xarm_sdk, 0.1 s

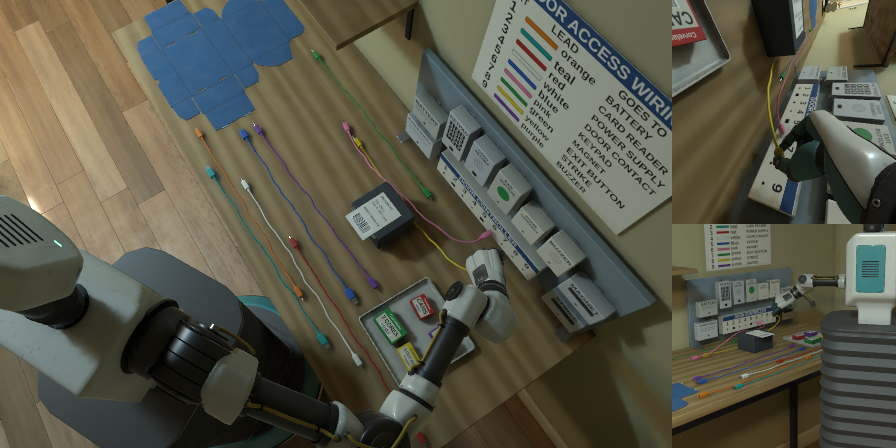R 499 -561 98, 58 -38 -72, 53 85 -3, 0, tips 16 37 124, 16 59 126, 7 45 63, -10 43 56, -22 42 51. Base. Camera 68 -445 1216, 29 21 -93, 49 -87 -5
arm.set_servo_cartesian([499.0, -561.0, 97.6, -177.9, 43.9, 149.8])
arm.set_gripper_position(0)
arm.move_thumb(16.1, 37.3, 124.1)
arm.move_index(15.6, 59.1, 125.7)
arm.move_middle(6.9, 44.7, 62.8)
arm.move_ring(-10.1, 43.1, 55.8)
arm.move_little(-21.8, 41.8, 50.7)
base.move(0.0, 0.0, 0.0)

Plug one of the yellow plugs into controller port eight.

arm.set_servo_cartesian([505.5, -564.1, 95.8, -179.8, 44.7, 150.9])
arm.move_thumb(16.9, 49.5, 120.0)
arm.move_index(17.6, 45.0, 120.7)
arm.move_middle(6.9, 44.8, 62.7)
arm.move_ring(-10.1, 43.6, 55.1)
arm.move_little(-21.4, 41.8, 50.7)
base.move(-0.1, 0.0, 0.0)
